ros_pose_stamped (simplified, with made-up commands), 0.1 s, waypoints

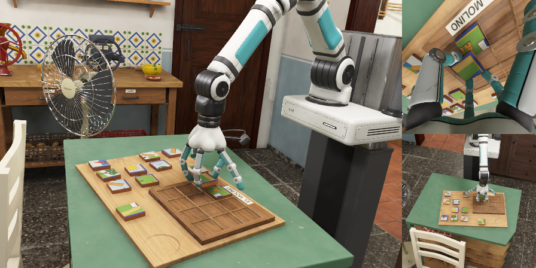R 589 118 69, 0 -1 -100, 99 13 0, 55, tips 0 -36 148, 112 -36 129, 21 29 147, -20 29 148, -112 -36 129. Base. Camera 1036 915 500, -45 -83 -32, -89 45 8
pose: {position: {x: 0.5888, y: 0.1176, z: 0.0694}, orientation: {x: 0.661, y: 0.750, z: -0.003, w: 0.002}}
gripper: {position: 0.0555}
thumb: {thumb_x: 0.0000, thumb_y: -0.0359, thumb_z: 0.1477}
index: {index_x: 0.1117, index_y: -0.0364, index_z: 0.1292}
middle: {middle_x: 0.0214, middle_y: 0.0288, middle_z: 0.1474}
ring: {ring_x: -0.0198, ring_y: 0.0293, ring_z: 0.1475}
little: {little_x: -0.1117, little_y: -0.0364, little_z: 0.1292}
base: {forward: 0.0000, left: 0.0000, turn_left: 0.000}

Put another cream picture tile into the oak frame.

pose: {position: {x: 0.5622, y: 0.2021, z: 0.0680}, orientation: {x: 0.659, y: 0.752, z: -0.001, w: -0.001}}
gripper: {position: 0.0408}
thumb: {thumb_x: 0.0000, thumb_y: -0.0231, thumb_z: 0.1435}
index: {index_x: 0.1116, index_y: -0.0365, index_z: 0.1292}
middle: {middle_x: 0.0170, middle_y: 0.0194, middle_z: 0.1443}
ring: {ring_x: -0.0148, ring_y: 0.0194, ring_z: 0.1443}
little: {little_x: -0.1116, little_y: -0.0365, little_z: 0.1292}
base: {forward: -0.0004, left: -0.0006, turn_left: 0.000}
